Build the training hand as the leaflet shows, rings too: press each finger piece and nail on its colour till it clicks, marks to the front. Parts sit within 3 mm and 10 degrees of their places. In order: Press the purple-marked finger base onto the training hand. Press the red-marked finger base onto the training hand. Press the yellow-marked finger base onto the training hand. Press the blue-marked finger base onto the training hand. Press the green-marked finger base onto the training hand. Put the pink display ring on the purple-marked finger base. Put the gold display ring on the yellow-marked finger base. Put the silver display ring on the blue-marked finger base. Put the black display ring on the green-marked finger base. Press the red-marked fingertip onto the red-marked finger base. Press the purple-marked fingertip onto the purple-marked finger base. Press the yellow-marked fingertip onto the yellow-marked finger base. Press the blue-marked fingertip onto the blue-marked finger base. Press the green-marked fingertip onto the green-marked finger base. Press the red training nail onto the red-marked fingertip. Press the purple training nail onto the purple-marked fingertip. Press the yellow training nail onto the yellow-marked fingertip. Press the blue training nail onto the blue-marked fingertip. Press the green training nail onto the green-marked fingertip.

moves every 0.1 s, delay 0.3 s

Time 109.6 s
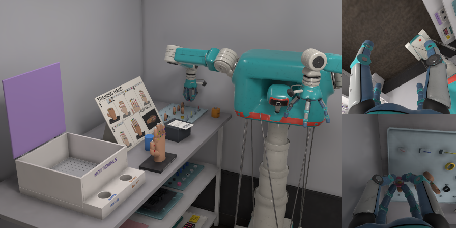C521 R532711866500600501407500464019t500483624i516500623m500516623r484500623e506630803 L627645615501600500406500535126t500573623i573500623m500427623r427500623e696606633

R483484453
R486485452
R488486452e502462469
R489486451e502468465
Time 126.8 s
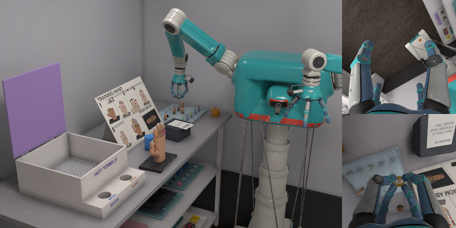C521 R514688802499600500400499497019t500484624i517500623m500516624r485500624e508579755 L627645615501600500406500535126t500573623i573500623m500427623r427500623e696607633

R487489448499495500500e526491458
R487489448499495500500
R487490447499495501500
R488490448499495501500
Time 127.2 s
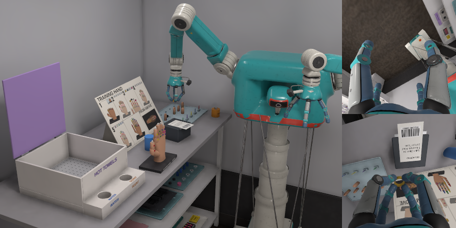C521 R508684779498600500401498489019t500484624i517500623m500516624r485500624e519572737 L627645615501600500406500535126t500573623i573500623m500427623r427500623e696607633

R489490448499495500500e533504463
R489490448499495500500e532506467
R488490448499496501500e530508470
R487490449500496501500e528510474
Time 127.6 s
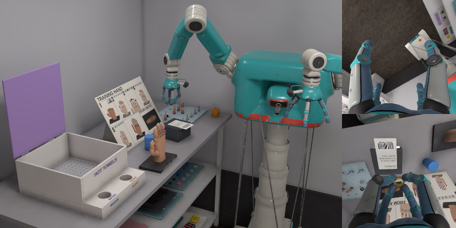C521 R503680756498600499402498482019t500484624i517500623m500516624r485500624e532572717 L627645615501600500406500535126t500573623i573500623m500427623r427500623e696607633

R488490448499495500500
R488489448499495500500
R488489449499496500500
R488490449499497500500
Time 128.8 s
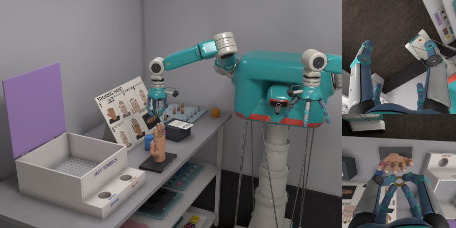C521 R487672690497600498406496465019t500484624i517500623m500516624r485500624e558595686 L627645615501600500406500535126t500573623i573500623m500427623r427500623e696606633

hold
hold
hold
hold
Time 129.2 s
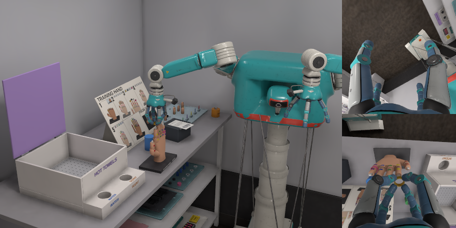C521 R486678687497600498407496464019t500484624i517500623m500516624r485500624e558602683 L627645615501600501406500535126t500573623i573500623m500427623r427500623e696606633

R500499501
R500501502e500505498
R500502502499500500500e500508497
R500502502e499509497
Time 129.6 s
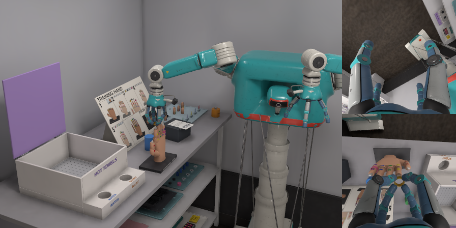C521 R486678687497600498407496464019t500484624i517500623m500516624r485500624e558602683 L627645615501600500406500535126t500573623i573500623m500427623r427500623e696607633

R500503502499499500500e499509497
R500503501e498504499
R500504501e498504499
R500504501e498504499
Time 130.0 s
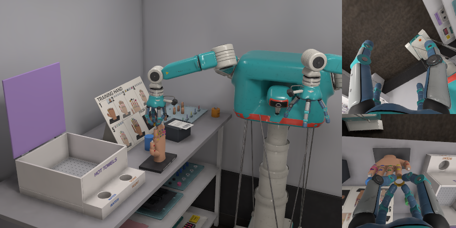C521 R486679687497600497407496464019t500484624i517500623m500516624r485500624e558605682 L627645615501600501406500535126t500573623i573500623m500427623r427500623e696607633

R500504501
R501504501
R501504501
R501504500
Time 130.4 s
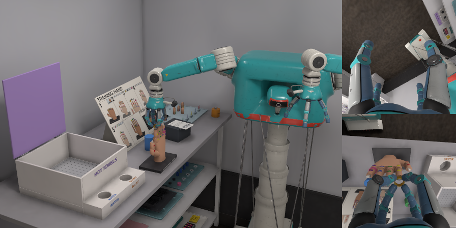C521 R486682687497600497407496464019t500484624i517500623m500516624r485500624e558607681 L627645615501600500406500535126t500573623i573500623m500427623r427500623e696607633

R500504500
R500504501e499508498
R500504502e500511497
R501504501e500511497
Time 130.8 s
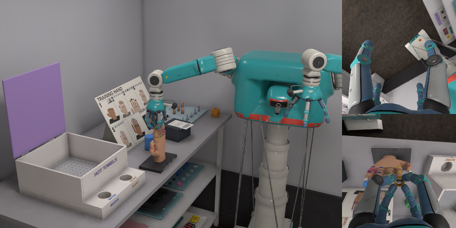C521 R486684687496600497407496464019t500484624i517500623m500516624r485500624e557608681 L627645615501600500406500535126t500573623i573500623m500427623r427500623e696607633

R501504501e499508498
R500505501e500508498
R500504501e499505499
R500504501
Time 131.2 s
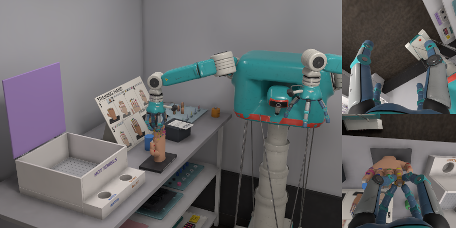C521 R486686687497600497407496464019t500484624i517500623m500516624r485500624e558612680 L627645615501600501406500535126t500573623i573500623m500427623r427500623e696607633

R501504501
R501504501
R500504501
R500504501
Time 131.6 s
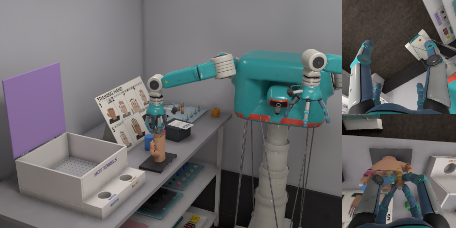C521 R486689687496600497407496464019t500484624i517500623m500516624r485500624e557614679 L627645615501600501406500535126t500573623i573500623m500427623r427500623e696607633

R500504501
R501504501
R501504501
R500504501
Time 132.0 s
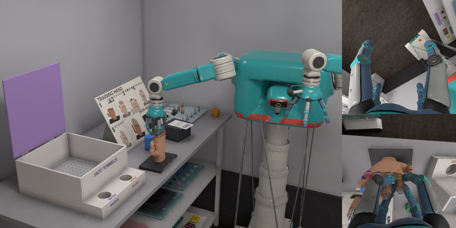C521 R486691687496600497407496464019t500484624i517500623m500516624r485500624e557615679 L627645615501600500406500535126t500573623i573500623m500427623r427500623e696607633

R500503500
hold
hold
hold
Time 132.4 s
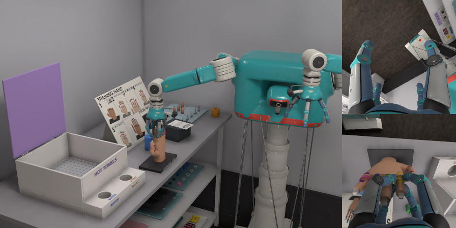C521 R486694687496600497407495464019t500484624i517500623m500516624r485500624e557617679 L627645615501600500406500535126t500573623i573500623m500427623r427500623e696607633

Rt500501499i498500499m500498499r502500499
Rt500499500i499500500m500499500r501500500
Rt500498500i502500500m500502500r498500500
Rt500497500i503500500m500503500r497500500
hold
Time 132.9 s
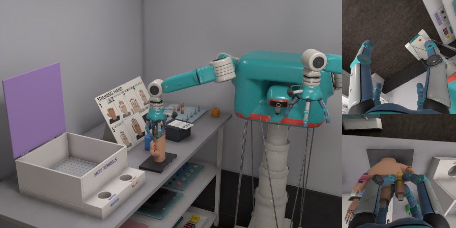C521 R486694687496600497407495464019t500484623i517500623m500517624r485500624e557617679 L627645615501600500406500535126t500573623i573500623m500427623r427500623e696607633

hold
R500495502i499500500
R500488502t500498501i499500500
R500479501
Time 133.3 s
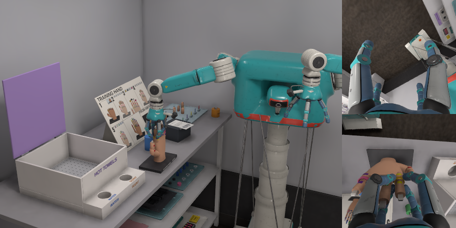C521 R486694687496600497407495464024t500482623i520500623m500519624r482500624e557617679 L627645615501600500406500535126t500573623i573500623m500427623r427500623e696607633

R501470501t500499500r499500500
R501462502t500501500e503472507
R501454504e501456514
R502456515500499500500e500453518
